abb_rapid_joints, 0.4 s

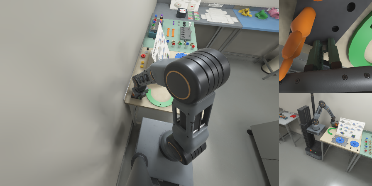R joints -43 20 126 0 35 3, 324 244 32, 0 0 -100, 64 -77 0, 14. Torso joints 480. Base. Head 12 60. Camera 5 180 641, 49 10 -87, 21 -98 0
MoveAbsJ [-42.7,19.6,125.8,-0.2,34.6,3.2], vmax, fine, tool0;
g_MoveTo 13.6;
Set_torso [480.2];
Set_base [0.0,0.0,0.0];
Set_head [12.0,60.1];

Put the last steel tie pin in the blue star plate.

MoveAbsJ [-41.4,17.3,125.9,-0.5,37.0,1.6], vmax, fine, tool0;
g_MoveTo 0.0;
Set_base [0.1,0.0,0.0];
